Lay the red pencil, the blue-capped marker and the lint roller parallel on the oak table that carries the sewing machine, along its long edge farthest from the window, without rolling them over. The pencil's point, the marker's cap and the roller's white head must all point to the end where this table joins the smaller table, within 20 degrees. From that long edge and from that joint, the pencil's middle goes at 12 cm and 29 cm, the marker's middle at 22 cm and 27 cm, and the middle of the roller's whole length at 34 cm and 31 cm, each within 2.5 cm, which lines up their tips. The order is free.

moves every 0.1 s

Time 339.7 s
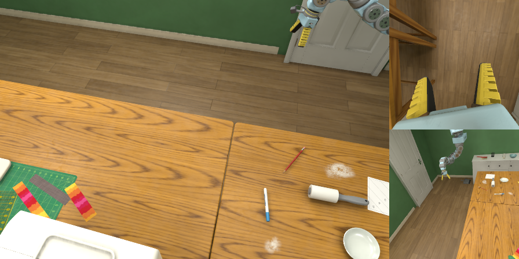C554 R621723551477597494488504599092e687679543

hold
R500498500
R500494500e500493500
R500487500e500487500
R500481500e500482500
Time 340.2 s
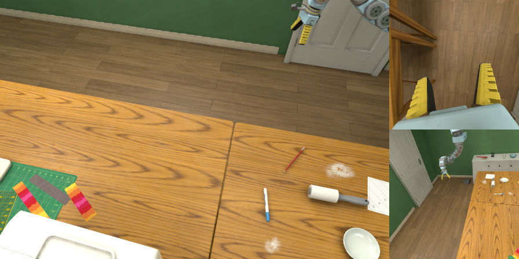C554 R621718551477597494488504599092e687676543

R500477500e499479500
R500475500e499477501
R500478500e500479501
R500482501e500482500
R499482500e499482500
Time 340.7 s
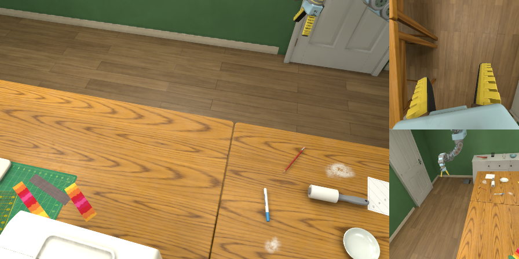C554 R621706551477597494488504599092e687665543

R499482500e500482500
R500483500e500483500
R501484500e500483499
R500481500e500480500
R500478500e500479500
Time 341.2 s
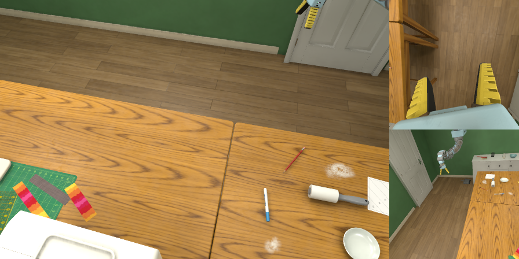C554 R621696551477597494488504599092e687654543

R500478501e500478500
R500479500e500479500
R500480500e500480500
R500483500e500482500
R500489500e501486500
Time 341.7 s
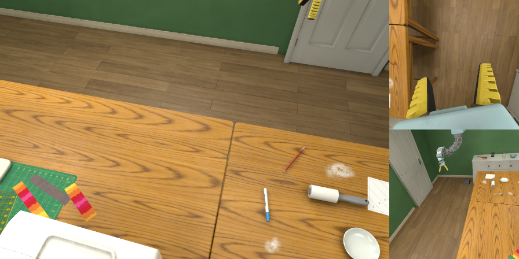C554 R621685551477597494488504599092e687643543

hold
hold
hold
R500499500
hold
R499501499500500500460
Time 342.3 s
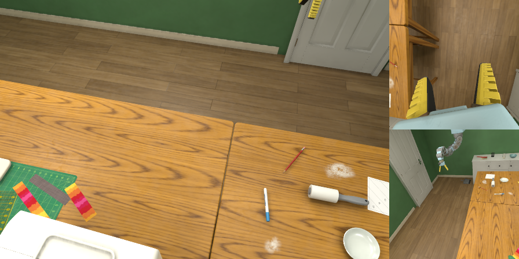C554 R621685551477597494488504599092e687642543

R492508493500499503460e497509491
R485516486500498506460e495520479
R479524478500497508500e493529468
R475528474500497510500e491536460
R474532470500496512500e491543453
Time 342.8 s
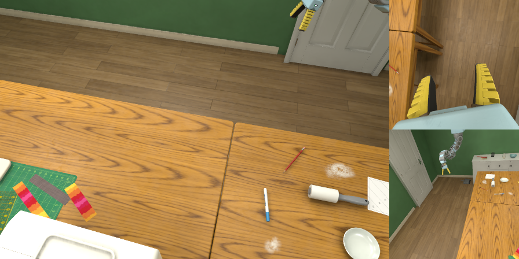C554 R610696541465593491482503598075e684653531

R478534468500496512460e494545452
R482534467500497511465e498546454
R485534465500497512500
R491535462500496512500
R496534462499496512500
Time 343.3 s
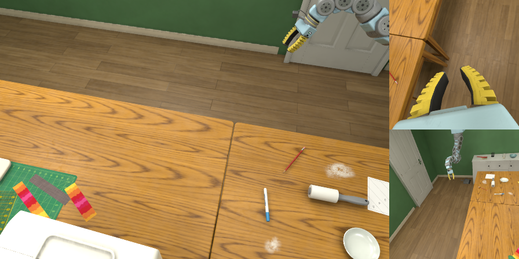C554 R603715522447584486475501597031e685676508

R502534461498496512500
R507533462498496512500
R512532463498496511500e527538463
R516532464497496510500e531535466
R519531466497497511500e532529467
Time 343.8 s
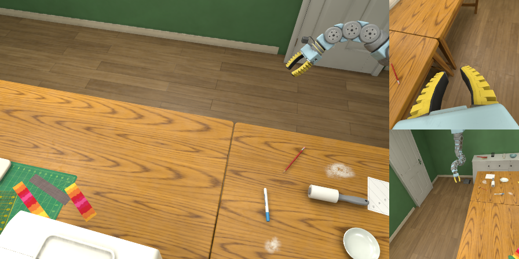C554 R609733502433570477467500594031e698694488

R523531465496496510500e534527469
R525529469497496509500
R526528473497497509500
R523524475497497507500
R518518481497497505500
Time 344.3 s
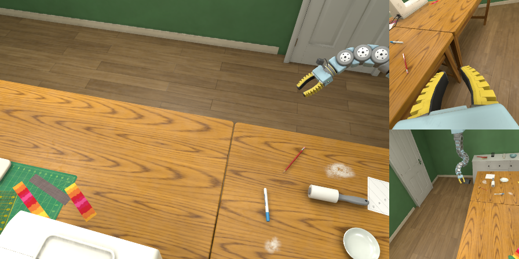C554 R622747486425557468461500592031e716707474

R509509490
R504504497500500501500
R499499500
hold
hold
hold
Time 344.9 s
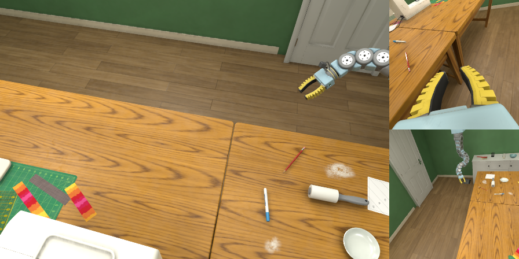C554 R623749484424556467460500592031e720709472

B502500504
B507500515
B515500530
B522499545
B527498557
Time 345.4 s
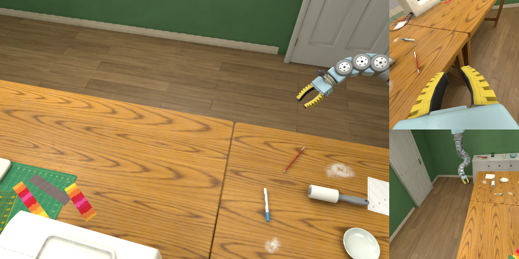C554 R617749467428556459451500587031e715709467

B531497565
B533495568
B532493566
B528492561
B524493552
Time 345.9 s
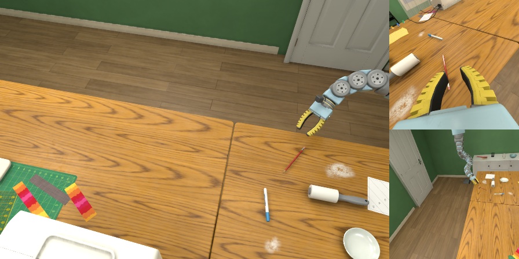C554 R612749427440556443431500572031e707709451

B518494540
B510495525
hold
hold
hold
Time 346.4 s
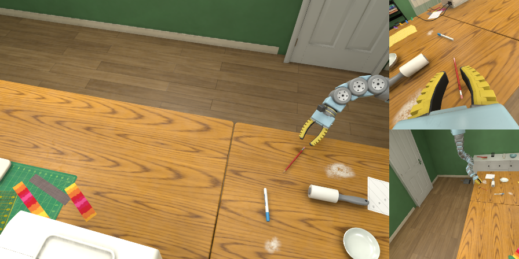C554 R612749418443556439427500568031e705709446

hold
hold
R492512491
R485524483
R481529480
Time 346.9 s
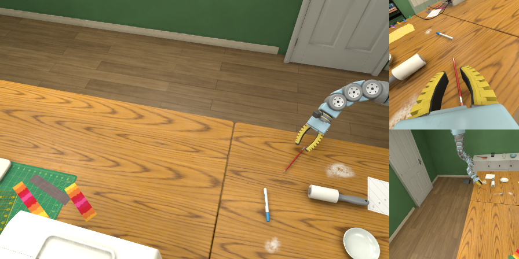C554 R608756413444556439426500568031e702712447

R483531479
R486528484e484516512
R491522491
R496513496
hold
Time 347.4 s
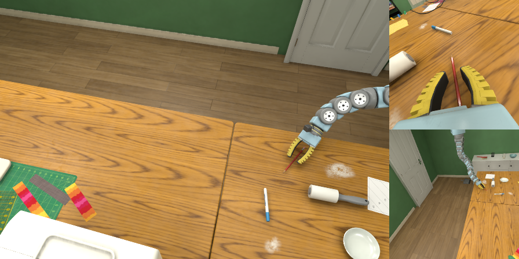C554 R602767407444556439427500568031e694718452

R499500500
hold
hold
R500502500
R499504500499500500500
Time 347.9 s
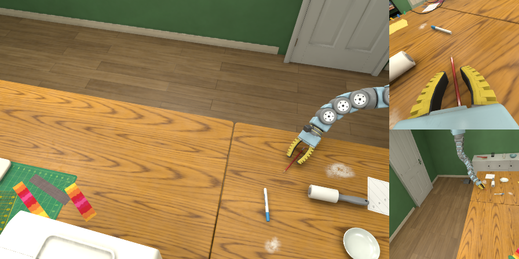C554 R602768407443555439427500568031e694718452

R499505500
R500505500
R501506500
R501506501500500499497
R500500500500500500500
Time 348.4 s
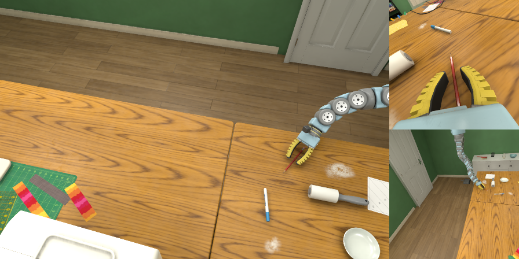C554 R602769407443555438427501568030e694719453

hold
R501500500
hold
hold
hold
R500501500501500499470
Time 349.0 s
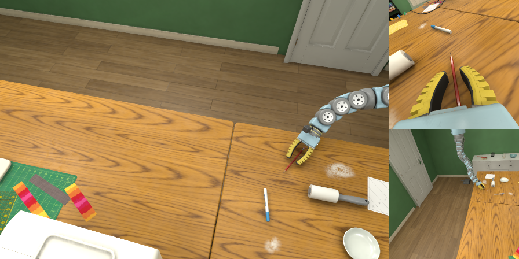C554 R602769407443555439427500568029e694719453

R500502500
hold
R501502500
hold
hold
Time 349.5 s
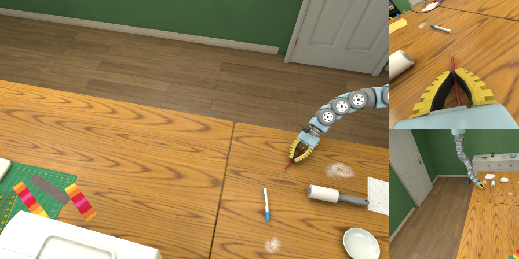C554 R602769407444556439427500568001e693719453

hold
R501501500
R500493500
R500483499
R500472499
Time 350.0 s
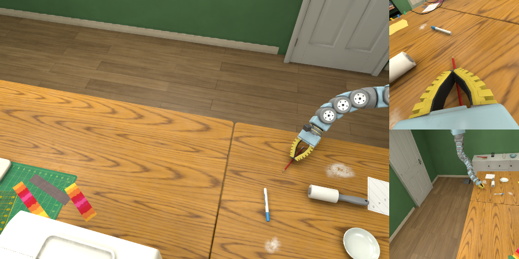C554 R602766407444556439427500568000e694717452

R499464499
R499467500
R500481499
R500495499
hold
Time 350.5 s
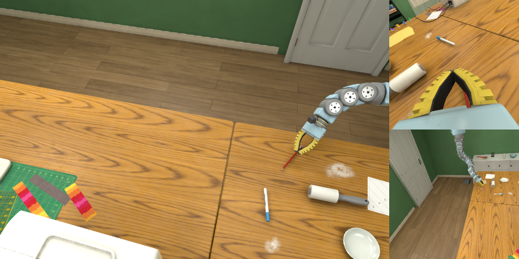C554 R602753407444556439427500568000e695711447

hold
hold
R500500500
R501500502500500500530
R506500506
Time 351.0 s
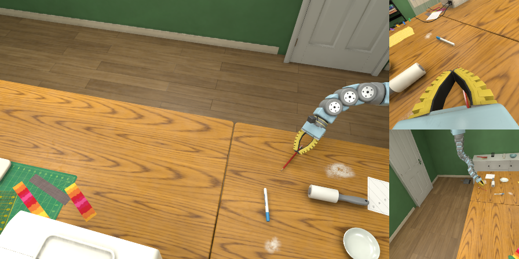C554 R602753407444556439427500568005e695711447

R510500510
R512500512
R510500511
R506501505
hold
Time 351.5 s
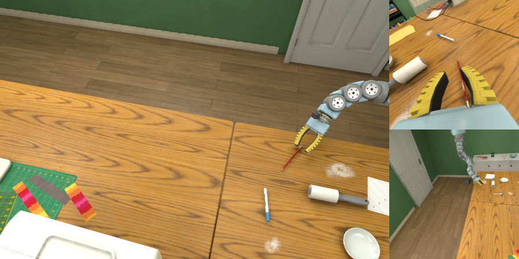C554 R607753412444556439427500568031e700711447

hold
hold
R490511500500500500469
R481523499
R478528499
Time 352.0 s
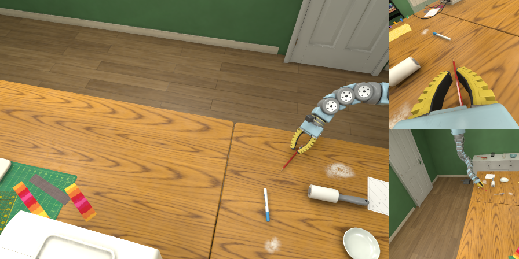C554 R601759412444556439427500568004e696714451

R482528499
R490522501
R497513501
R502508499
R501503500
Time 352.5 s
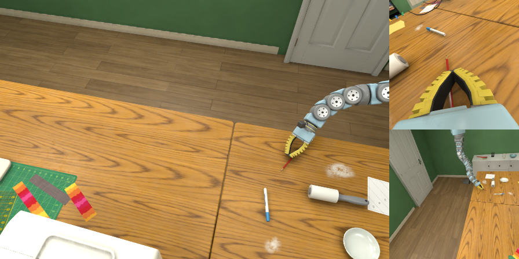C554 R597768412444556439427500568000e689718457

R501502499
R503502498
R504502497
R504502497
R503502498
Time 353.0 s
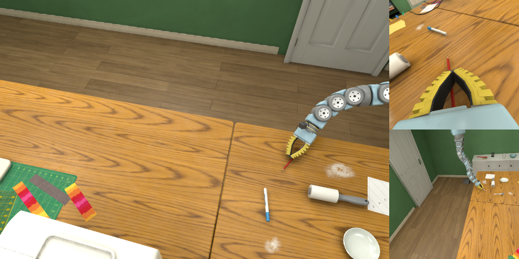C554 R599768411444556439427501568000e690718456

R503501498
R503501497
R504501497
R503501497
R503501497
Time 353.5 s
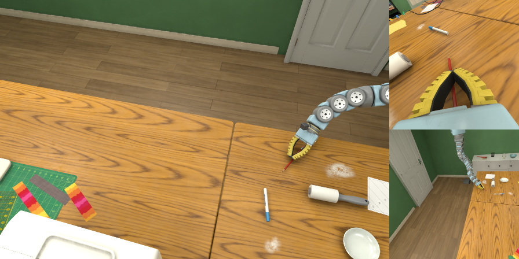C554 R600768409444556439427500568000e692718454

R504501497
R504501496
hold
hold
R500500499
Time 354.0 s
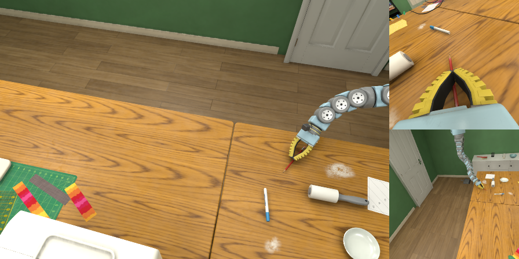C554 R601768408444556439427500568000e693718453

R501497500
R503489502
R506482506
R511477511
R513477514
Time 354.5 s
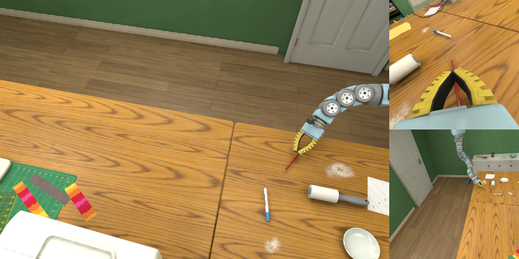C554 R605759412444556439427500568000e697715450

R509486509
hold
R500500499500500500500
hold
hold
hold
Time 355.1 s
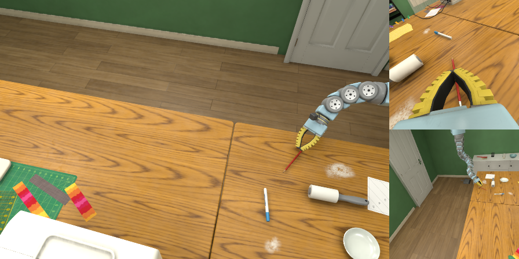C554 R606757414443556439427500568000e700713449

R491512494
R483524489
R484523493
R493518496
R498513499
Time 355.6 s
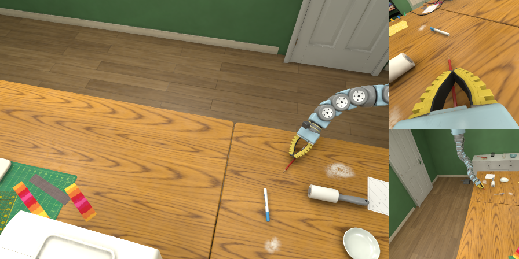C554 R601766410444556439427500568000e693717453

R498507500
R500503500
R501501499
R502502498
R503502497
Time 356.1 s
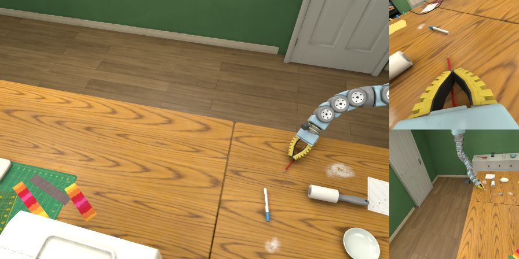C554 R601768409443556439427500568000e693718454

R503501497
hold
R501501499
R501498499
R503491502
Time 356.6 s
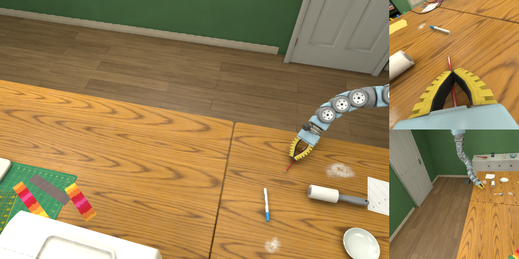C554 R602768409444556439427500568000e694718453

R506483506
R511477511
R514476514
R509484510
hold
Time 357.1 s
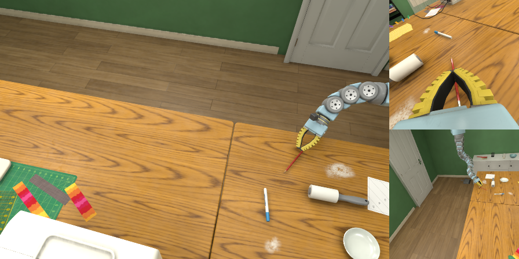C554 R607757414443556439427500568000e700713448

R500500500500499500500
hold
R500500500500500500530
R500500500
hold
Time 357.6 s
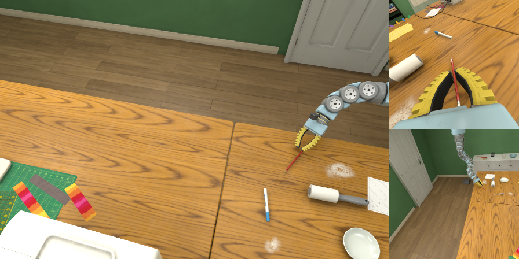C554 R607757414444556439427500568015e700713449

hold
R499502499
R497509493
R495518487
R493522486501500500500
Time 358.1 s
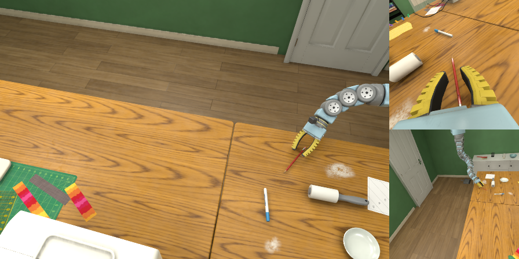C554 R606761411444556439426500568031e698715449

R493522489
R494517493
R498513497
R499506499
hold
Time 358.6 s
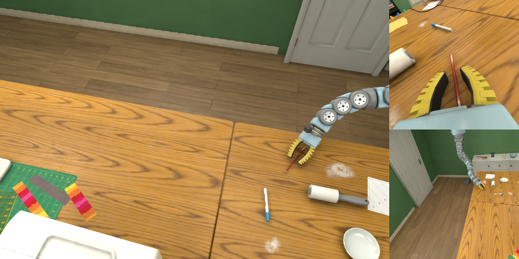C554 R603769407444556439426500568031e695718452

hold
R500502500500500500490
R500502500500500500490
R500502500500500500490
R500502500500500500477
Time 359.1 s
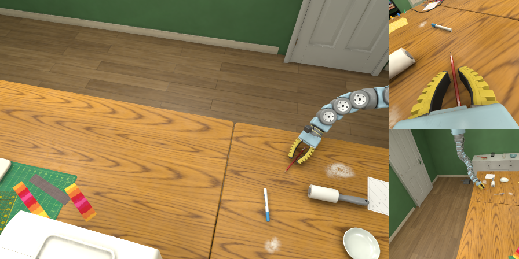C554 R603769407444556439426500568018e695718452

hold
hold
hold
hold
R500497499
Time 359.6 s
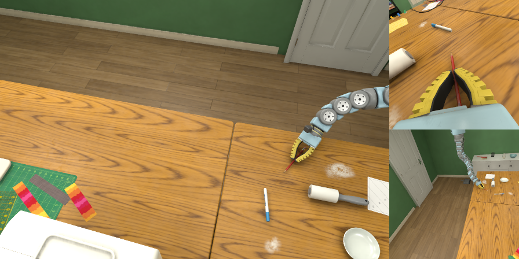C554 R603769407444556439426500568001e695718452

R500489499
R500478499
R500468499
R499465500
R500479500
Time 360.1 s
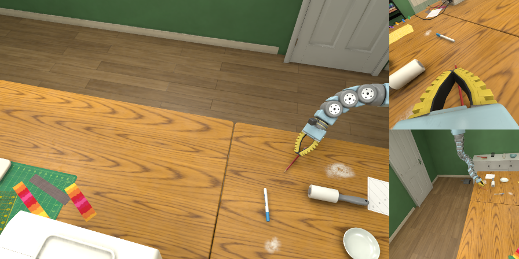C554 R603755407444556439427500568000e696711447

hold
R500500499
hold
hold
R505500505500500500530
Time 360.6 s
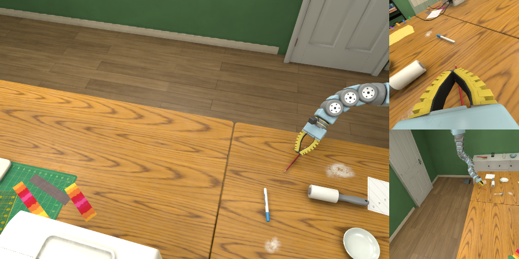C554 R603754407444556439426500568000e696710447

R510500511
R512500513
R509499512
R506501506
R502501502
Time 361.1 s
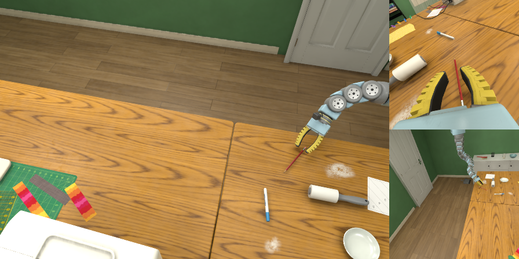C554 R608755412444556439426500568031e701711447

hold
hold
R496512492500501500469
R492524484
R493527482
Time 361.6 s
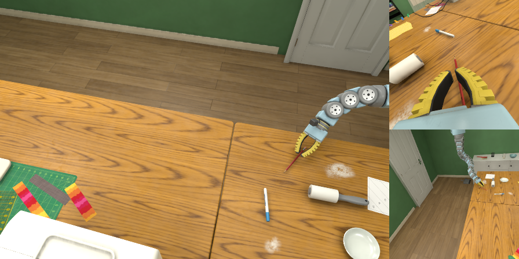C554 R606761408443556439427500568000e699713447

R493524487
R496517493500501500500
R500511498
R500505500
hold
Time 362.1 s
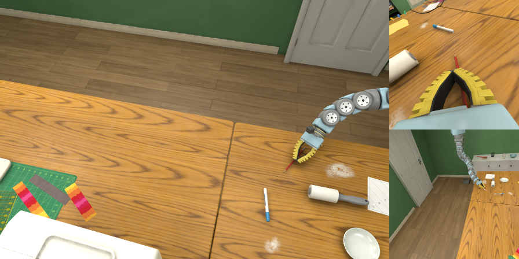C554 R604768405443556440427500569000e697717449

R499502501
R498502502
hold
R500502501
R501501500
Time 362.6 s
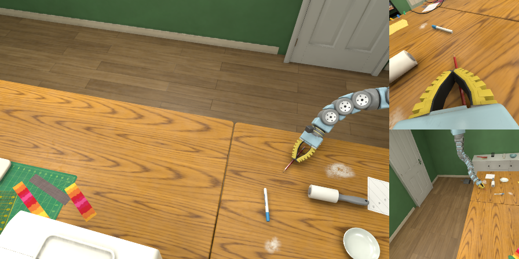C554 R604768406443556440428500569000e696717450

R501499500
R504491502
R506482506
R510477511
R513476514
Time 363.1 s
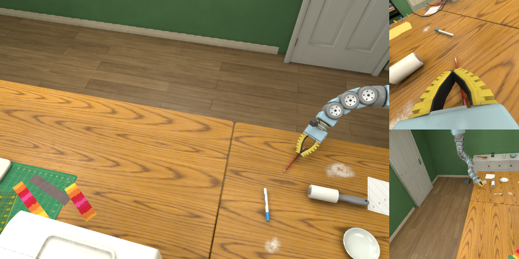C554 R607759410443556440428500569000e700714447

R509485510
R502495503
hold
hold
hold
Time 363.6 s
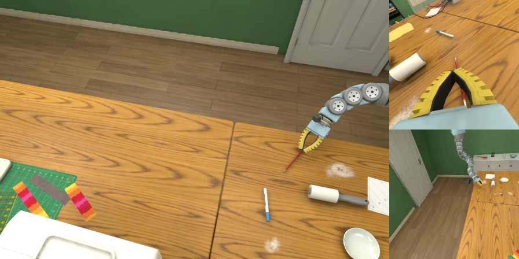C554 R609757412443556440427500569000e702712446

hold
hold
R496502497500500500524
R492504494
R488505493
R487506493
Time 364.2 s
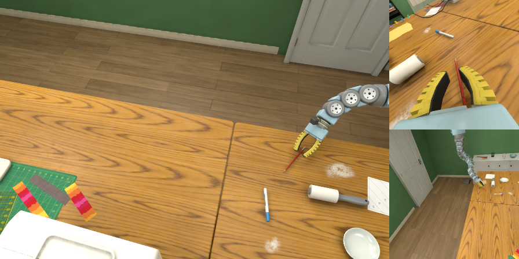C554 R606759409443556440427500569025e699712447

R488505492
R490504494
R494502498
hold
hold
